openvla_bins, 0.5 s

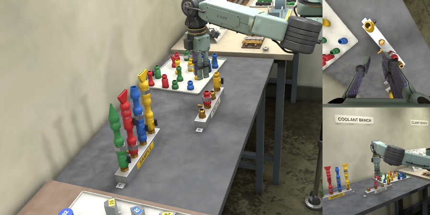R 140 -129 1356, 12 86 50, 44 41 -80, 32. Base. Camera 717, -12 -86 -50

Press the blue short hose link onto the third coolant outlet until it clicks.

112 107 214 128 128 128 67 128 128 128
